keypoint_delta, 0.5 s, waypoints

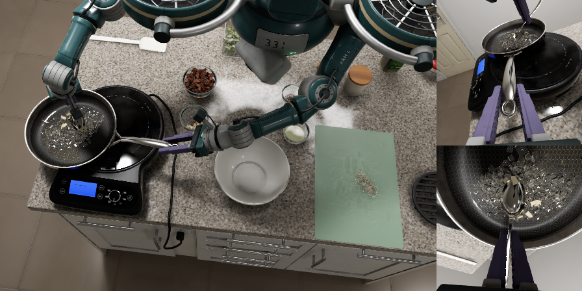R -392 1018 619, -19 94 28, -90 -6 -42, 6. L -105 1002 471, -86 51 8, 21 20 96, 26. Camera 1159, 4 90 43, 100 -4 0

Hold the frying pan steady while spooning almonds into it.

R520496460451459558465460559 L500501499492493474504503522
